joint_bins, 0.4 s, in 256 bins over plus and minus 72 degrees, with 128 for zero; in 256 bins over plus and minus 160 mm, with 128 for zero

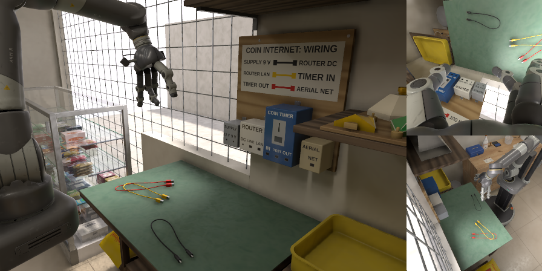R joints -74 13 -75 94 -38 94 -102, 537 -23 1252, 7 -38 -92, 25 90 -35, 94, tips 0 -66 176, 30 121 160, 0 52 178, -30 121 160. Torso joints 762. Camera -170 -693 1384, 79 55 -27, 58 -82 0

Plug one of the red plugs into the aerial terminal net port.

124 136 131 146 149 81 172 103 128 137 128 128 128 128 128 116 114 128 128 128 128
